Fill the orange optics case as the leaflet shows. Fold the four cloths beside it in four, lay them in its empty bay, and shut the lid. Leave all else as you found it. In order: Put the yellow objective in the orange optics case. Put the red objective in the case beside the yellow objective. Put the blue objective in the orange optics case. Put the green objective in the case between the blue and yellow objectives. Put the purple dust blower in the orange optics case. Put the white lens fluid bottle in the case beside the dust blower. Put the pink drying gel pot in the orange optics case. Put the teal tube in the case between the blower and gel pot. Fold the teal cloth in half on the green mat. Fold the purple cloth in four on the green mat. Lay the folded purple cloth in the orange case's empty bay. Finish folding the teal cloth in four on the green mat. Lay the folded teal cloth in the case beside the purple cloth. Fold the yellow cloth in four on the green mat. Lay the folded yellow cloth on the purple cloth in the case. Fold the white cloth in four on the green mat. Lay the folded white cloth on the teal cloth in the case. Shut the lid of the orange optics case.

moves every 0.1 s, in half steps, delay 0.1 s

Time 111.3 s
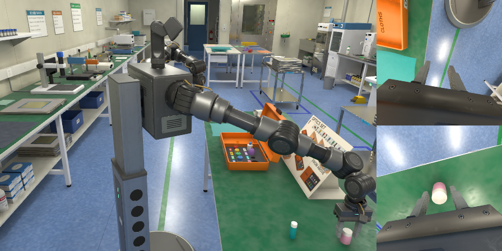C521 R650691461500600500400500500050e590605491 L519649686500600500400500501044e476556721

R500498500499500498497
R500500500500500500497
R500500500500500500497
R500500500500500500497
R500500500500500500497
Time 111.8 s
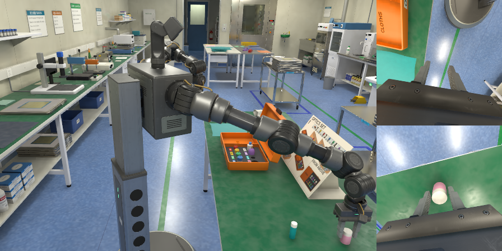C521 R650691461501600500400501500043e590605490 L519649686500600500400500501044e476556721

R498500501500500500497
R498500501500500500497
R500498500500500500497
R499500498500500500497
R500500500500500500497
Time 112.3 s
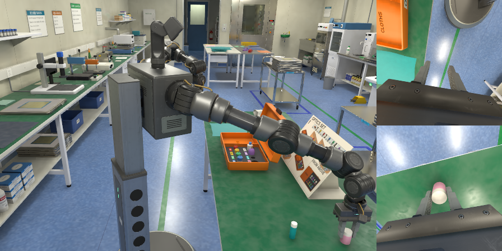C521 R650691461500600500400500500035e590604490 L519649686500600500400500501044e476556721

R500500500500500500497
R500500500500500500497
hold
R500500500500500500497
R500500500500500500497
R500500500500500500497
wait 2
R500490500
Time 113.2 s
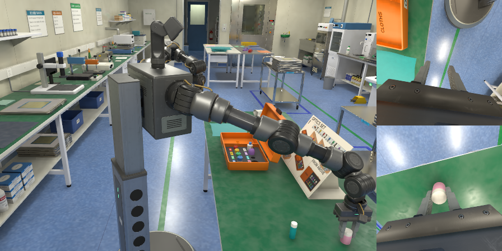C521 R650691461500600500400500500032e590605490 L519649686500600500400500501044e476556721

R500478500
R500456500
R498440501
R488430512500502500500
R474434525501502502500
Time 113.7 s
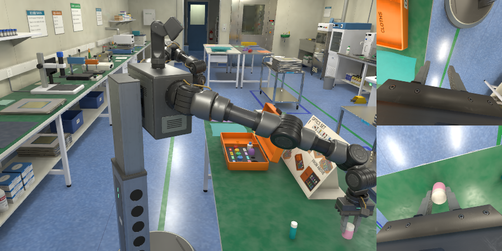C521 R650683461501600500400501500032e592597489 L519649686500600500400500501044e476556721

R461450540
R454468549501498502500
R451478557500498500500
R446482569
R441484578
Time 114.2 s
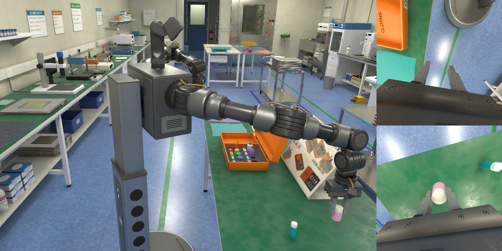C521 R641671471500600500400500500032e583583468 L519649685500600500400500501044e476556721

R441484582
R444488585e492482486
R445492587e499482498
R449496590501500502497e509488509
R452498592e516486521
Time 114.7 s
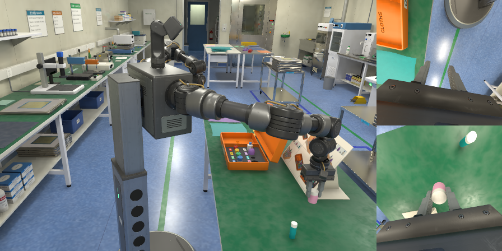C521 R626667493501600500400501500032e578579461 L519649686500600500400500501044e476556721

R455498593e522484529
R457500592
R457500592
R457498592e531486548
R458498590e531484554
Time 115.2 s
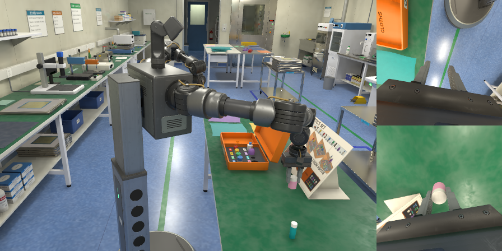C521 R614667517501600499400501500032e584577469 L519649686500600500400500501044e476556721

R458498592e532490560
R458498590e531496563
R458498592e531498572
R461500593e529500579
R464500594e528492584
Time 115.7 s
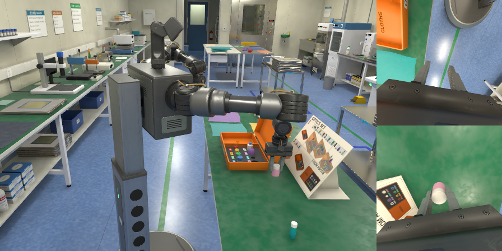C521 R603666541501600500400501500032e592575486 L519649686500600500400500501044e476556721

R469500596e524482595
R476500597e519482599
R483502598
R490502599
R494504597
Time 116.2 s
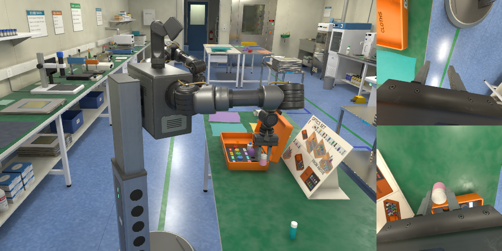C521 R596667567500600500400500500032e598572512 L519649686500600500400500501044e476556721

R499504599
R503506598
R503506598e489504591
R503512589e485508584
R505530564e489520562
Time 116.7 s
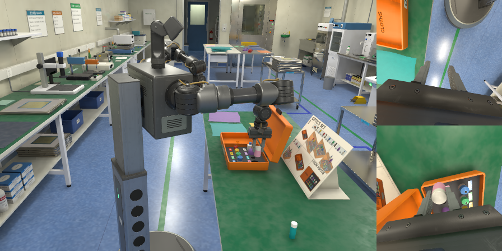C521 R595668593500600499400500500032e597575538 L519649686500600500400500501044e476556721

R503544531
R504548509
R503542501
R502528499
R500516500
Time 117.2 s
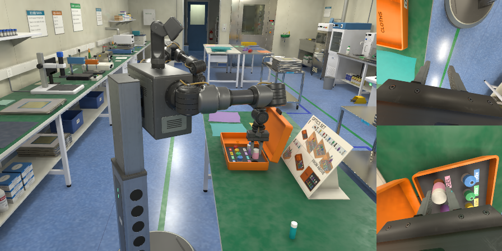C521 R596679602500600500400500500032e594582548 L519649686500600500400500501044e476556721

hold
hold
hold
hold
R502500499
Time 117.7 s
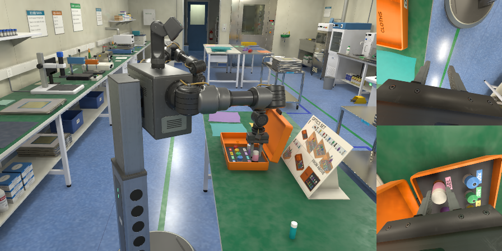C521 R596681602500600500400500500032e594583548 L519650686500600500400500501044e476556721

R502502499
R502508499
R501512497
R499514498
R500516500
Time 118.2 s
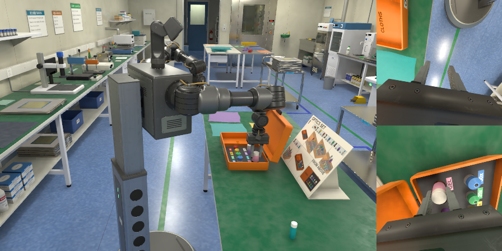C521 R597682602500600500400500500032e594584548 L519650686500600500400500501044e476556721

R500518500
R500518500
R500516500
R500516500
R500512500
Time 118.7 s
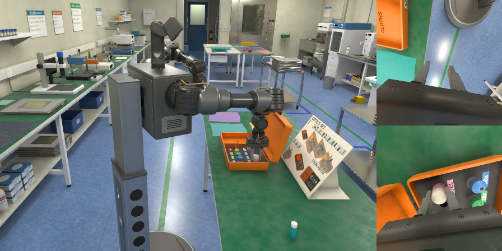C521 R597687602500600500400500500032e594588549 L519650686500600500400500501044e476556721

R500506500
R500502500
hold
hold
R499500498500500500516
hold
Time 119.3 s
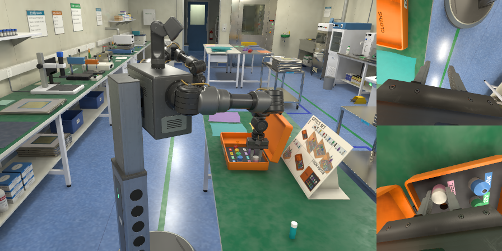C521 R597689602500600500400500500032e594589549 L519649686500600500400500501044e476556721

R500500500
hold
hold
hold
R500490500
R499476498
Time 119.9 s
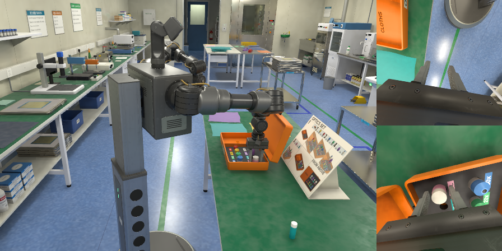C521 R597689602500600500400500500048e594589549 L519650686500600500400500501044e476556721

R497456499
R498440495e507452490
R500438471
R501450445
R502470418
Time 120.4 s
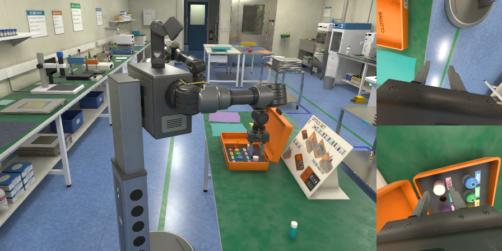C521 R597677599500600500400500500048e595580545 L519650686500600500400500501044e476556721

R503486402500500500497
R504494397
R502496398
R502496398e499490402
R502496398499500503497e493486404
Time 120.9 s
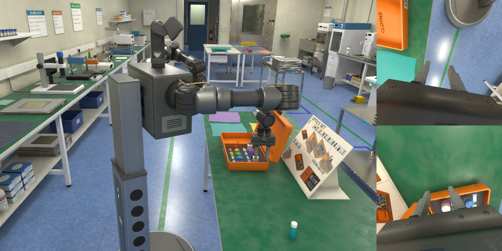C521 R597672575501600500400501500045e599577520 L519649686500600500400500501044e476556721

R502496398
R504498397500500500500
R504500397
R504500397
R504500399
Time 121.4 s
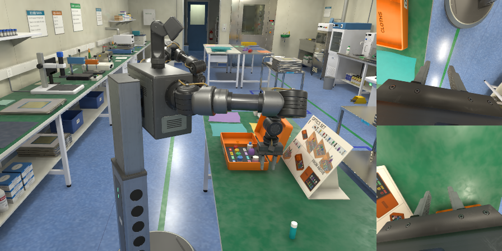C521 R598672547500600501400500500042e595575493 L519649686500600500400500501044e476556721

R504500397
R504502397e455500415
R504504397
R504502399
R506502398
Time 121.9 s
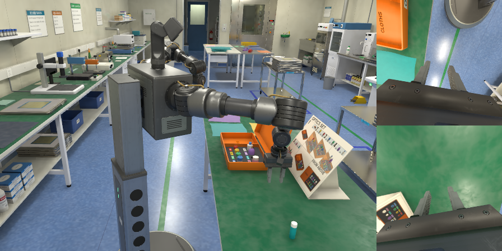C521 R599672520500600501400500500042e583576468 L519650686500600500400500501044e476556721

R506504398
R504504399
R504502399
R504502397
R504502397
